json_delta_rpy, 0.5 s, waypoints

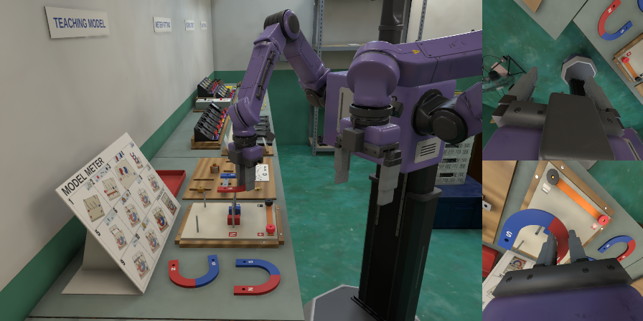R 479 -94 126, 0 0 -100, -24 97 0, 26. L 464 315 277, 0 0 -100, 0 -100 0, 94. Base. Camera 947 730 558, -45 -82 -35, -87 49 -2

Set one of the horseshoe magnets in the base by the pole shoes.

{"right": {"position": {"x": -1.3, "y": 46.6, "z": -10.7}, "rotation": {"roll": 0.4, "pitch": -0.3, "yaw": 1.2}, "grip": 0.17}, "left": {"position": {"x": -0.3, "y": 0.0, "z": 0.2}, "rotation": {"roll": -0.1, "pitch": 0.0, "yaw": 0.0}}}
